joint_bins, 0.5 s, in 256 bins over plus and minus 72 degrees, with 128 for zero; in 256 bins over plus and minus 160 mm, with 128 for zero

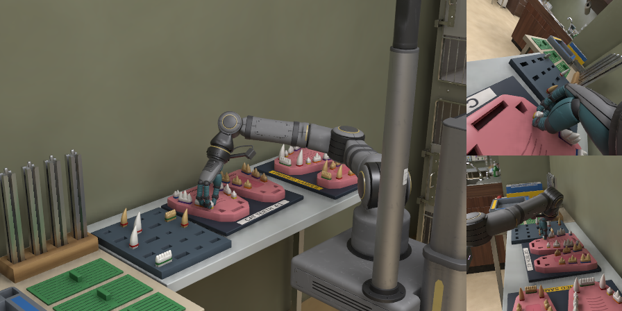R joints 41 90 96 81 -58 78 -59, 504 129 851, -3 0 -100, -13 99 1, 10, tips 12 27 105, 18 50 106, 3 48 106. Torso joints 477. Base. Camera -744 1271 1605, 67 -66 -34, -70 -71 0

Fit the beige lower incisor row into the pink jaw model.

129 122 131 130 130 126 138 120 128 118 128 128 140 128 128 140 128 128 128 128 128
